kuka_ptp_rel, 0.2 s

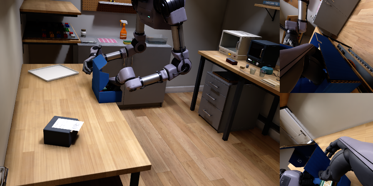R joints -13 10 88 -93 63 160, 352 -72 952, -25 90 -37, 97 25 -4, 49, tips 14 16 124, 23 79 125, 5 79 125, -11 40 66, -27 38 59. L joints -26 -2 101 -133 62 60, 279 51 839, 41 -8 -91, 5 100 -7, 21, tips 15 -29 124, 22 -65 125, 5 -64 125, -11 -40 66, -27 -38 59. Torso joints 661. Base. Camera 652 1407 1485, -36 -84 -40, -93 34 11

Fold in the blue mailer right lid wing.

R: PTP_REL {A1 -0.54, A2 -0.49, A3 1.92, A4 -1.14, A5 -0.90, A6 1.77}
R: GRIP(39.4)
R: SET_thumb({thumb_x -0.6, thumb_y -1.2, thumb_z 0.7})
R: SET_index({index_x -0.1, index_y 0.5, index_z 0.7})
R: SET_middle({middle_x 0.0, middle_y -0.1, middle_z 0.7})
R: SET_ring({ring_x 0.1, ring_y -0.1, ring_z -2.7})
R: SET_little({little_x 0.1, little_y -0.1, little_z -2.8})
L: GRIP(26.4)
L: SET_index({index_x 0.1, index_y 1.1, index_z -0.1})
